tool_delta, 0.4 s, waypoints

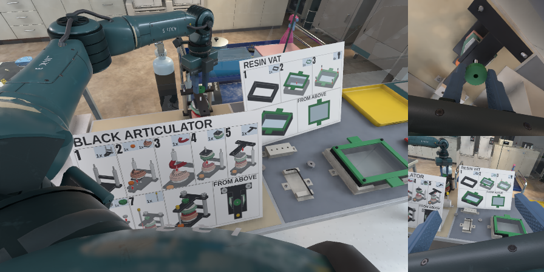R 376 144 -15, -24 18 95, 89 -35 29, 110. L -12 386 580, 0 100 0, 75 0 67, 30. Base. Head 33 47. Camera 1408, 0 74 68, 100 0 0

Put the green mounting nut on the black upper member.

R500500500 L501500511500500500470 B500500500 E499500
